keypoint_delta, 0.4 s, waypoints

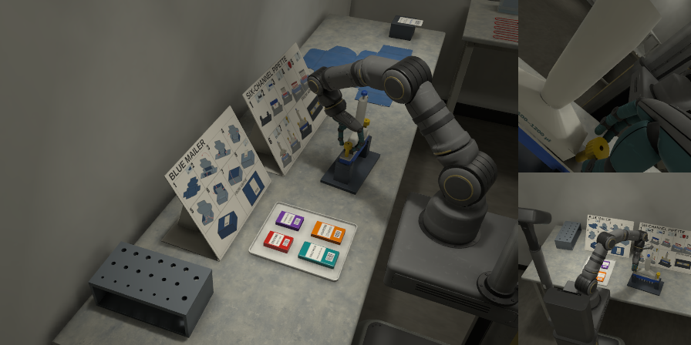R 282 842 1177, 0 100 0, 84 0 -54, 31, tips 12 17 105, 20 61 106, 5 61 105. Base. Camera 991, 1 63 78, 100 -2 0

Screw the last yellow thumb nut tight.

R496457489486500493511500504t500496500i500505500m500505500 B500500500
